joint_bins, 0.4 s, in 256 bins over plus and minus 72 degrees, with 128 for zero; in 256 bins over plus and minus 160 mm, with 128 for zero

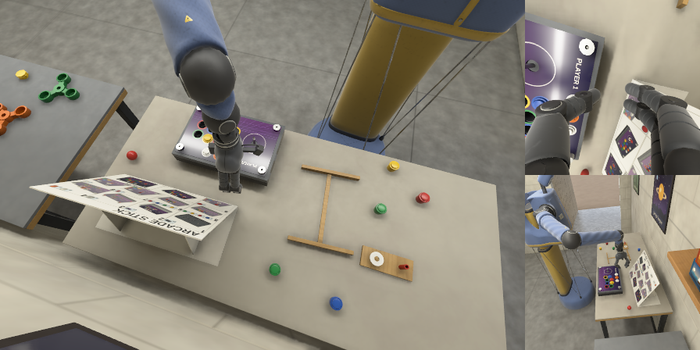R joints 94 53 -113 103 -66 -5 121, 750 -376 110, 8 3 -100, 95 30 8, 40, tips 0 -32 177, 15 30 178, -15 31 178. Torso joints 819. Base. Camera 971 -182 765, -36 -17 -92, -40 92 -1

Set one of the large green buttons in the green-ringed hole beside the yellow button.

125 107 131 110 125 134 133 67 128 128 128 128 128 128 128 128 128 132 128 128 128
